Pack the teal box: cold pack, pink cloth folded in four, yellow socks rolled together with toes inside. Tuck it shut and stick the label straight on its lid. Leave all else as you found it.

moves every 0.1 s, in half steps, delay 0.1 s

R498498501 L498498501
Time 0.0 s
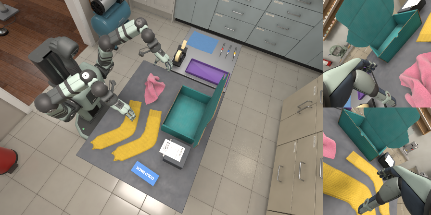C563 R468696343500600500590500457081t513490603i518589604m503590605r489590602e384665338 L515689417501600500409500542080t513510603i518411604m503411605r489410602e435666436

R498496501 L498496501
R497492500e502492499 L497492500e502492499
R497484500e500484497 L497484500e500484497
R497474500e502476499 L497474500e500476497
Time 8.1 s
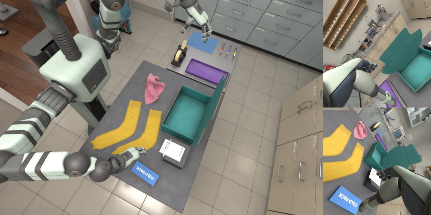C563 R485681280516598490564498577081t513493604i518586605m503586605r490586602e396626266 L543610393501600500409500542080t513510603i518411604m503411605r489410602e463587412

R533588470496484498500
R529568479497492500500
R522544489
R512520496
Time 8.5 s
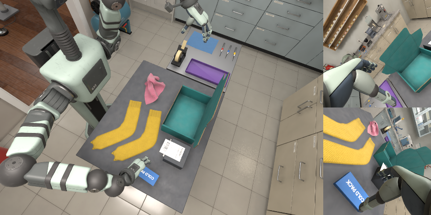C563 R491700272518598490552500586081t513493604i518586605m503586605r490586602e407631266 L543610393500600500409500542080t513510603i518411604m503411605r489410602e463587412

hold
hold
R498498504
R500502503
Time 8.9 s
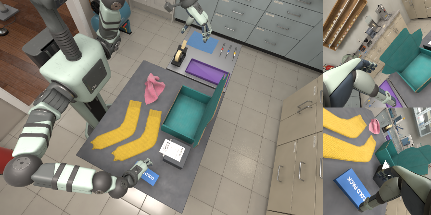C563 R493703271518598489551500586081t513493604i518586605m503586605r490586602e409632266 L543610393501600500409500542080t513510603i518411604m503411605r489410602e463587412

R503514500
R504532499
R506554498
R509566496
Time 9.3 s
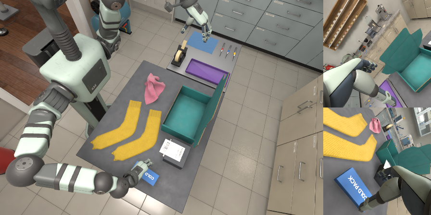C563 R493707271518598489551500586081t513493604i518586605m503586605r490586602e410633265 L543610393500600500409500542080t513510603i518411604m503411605r489410602e463587412

R508562497499502498500
R507554500
R504542499
R503532500500500500500
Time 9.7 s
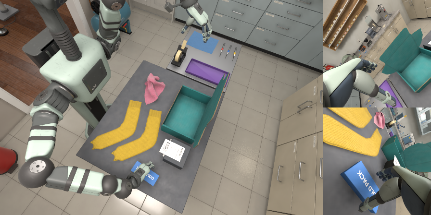C563 R495720270518598489552500585081t513493604i518586605m503586605r490586602e415639265 L543610393500600500409500542080t513510603i518411604m503411605r489410602e463587412

R500518500
hold
R498498504
Rt500502500m500498500r500499500
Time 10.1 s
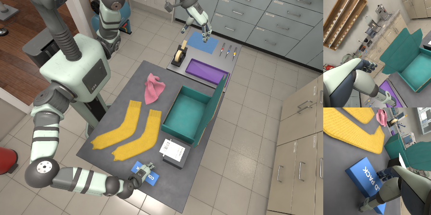C563 R496725270518598489552500585081t513493604i518586605m503586605r490586602e417641265 L543610393500600500409500542080t513510603i518411604m503411605r489410602e463587412

Rt500506500i500497500m500495500r500495500
Rt500509500i500493500m500492500r500492500
Rt500510500i500491500m500490500r500490500
Rt500510500i500490500m500489500r500489500
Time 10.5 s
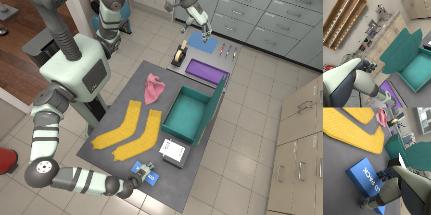C563 R496725270518598489552500585070t513499605i518582606m503581605r490581602e417641265 L543610393501600500409500542080t513510603i518411604m503411605r489410602e463587412

Rt500511500i500490500m500489500r500489500
Rt500506500i500490500m500495500r500495500
Ri500502500m500501500r500500499
Rt500512500i500501500m500501500r500499500
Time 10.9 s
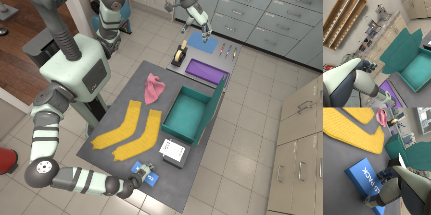C563 R496725270518598489552500585054t513505605i518572606m503572605r489571602e417641265 L543610393500600500409500542080t513510603i518411604m503411605r489410602e463587412

Rt500518499i500497500m500498500
Rt500516499i500494500m500496499
Ri500492500m500494499
hold
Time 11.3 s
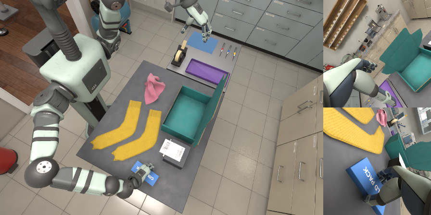C563 R496725270518598489552500585053t513508605i518574606m503573605r489573602e417641265 L543610393500600500409500542080t513510603i518411604m503411605r489410602e463587412

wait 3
R498496504
hold
hold
Rt498514499
hold
R500494503
R495478503e494496499
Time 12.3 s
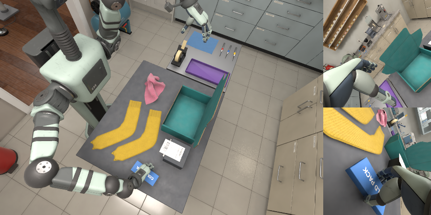C563 R496725270518598489552500585053t513508605i518573606m503573605r489573602e417641265 L543610393500600500409500542080t513510603i518411604m503411605r489410602e463587412

R493458505e487486499
R493434507e480476499
R496418512503504500500
R518412515508512501500
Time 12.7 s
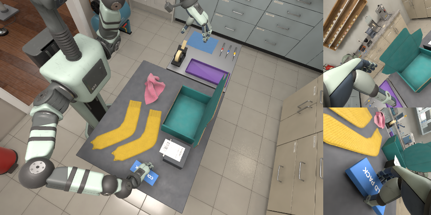C563 R495717270518598489552500585053t512508605i518573606m503573605r489573602e413638265 L543610393500600500409500542080t513510603i518411604m503411605r489410602e463587412

R544420518513520505500
R573430520519528506500
R588444524522534507500
R589454536522540504500
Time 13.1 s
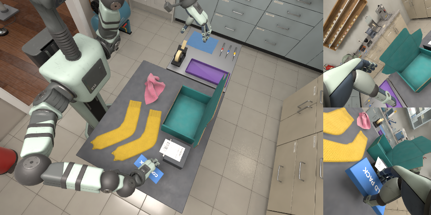C563 R503700274514599496563494577053t512508605i518573606m503573605r489573602e417633267 L543610393501600500409500542080t513510603i518411604m503411605r489410602e463587412

R584460551518546502500
R570468568513550501500
R557476585508552501500
R544486594504554499500e534496520
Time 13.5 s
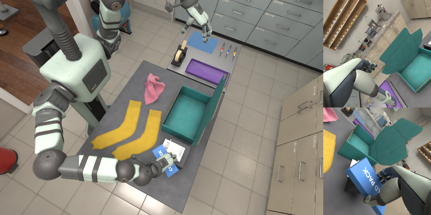C563 R521692284512599505585487552053t512508605i518573606m503573605r489573602e427633271 L543610393500600500409500542080t513510603i518411604m503411605r489410602e463587412

R539492597502554499500t501514499i499494500e541494527
R537496601500554500500
R537496601500554500500
R540500602500554500500
